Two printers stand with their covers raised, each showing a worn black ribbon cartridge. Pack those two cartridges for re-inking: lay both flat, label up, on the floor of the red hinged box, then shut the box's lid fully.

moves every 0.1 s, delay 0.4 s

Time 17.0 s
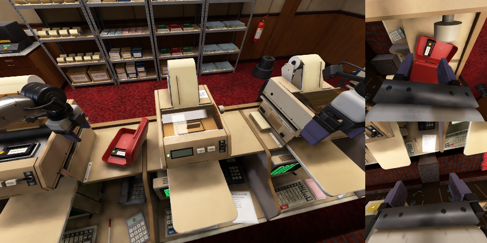C549 R585565295500600500598500519094e646544246 L397604326500600500505500600055e378546245

L453483479499493501500
L451490479500493500500e489500480
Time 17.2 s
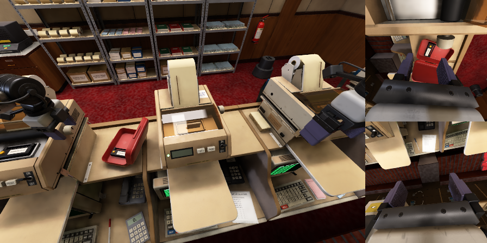C549 R585565295500600500598500519094e646544246 L389596322500600500500500600055e375544240

L450501481500494500500
L450510485500494500500
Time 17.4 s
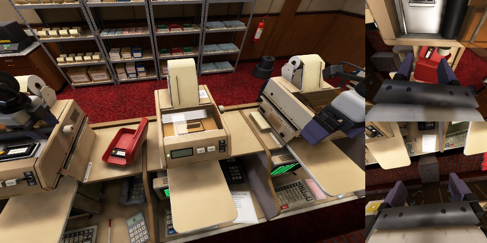C549 R585565295500600500598500519094e646544246 L380590318500600501495499600055e372543235

L457523493500495500500
L466531500500497501500
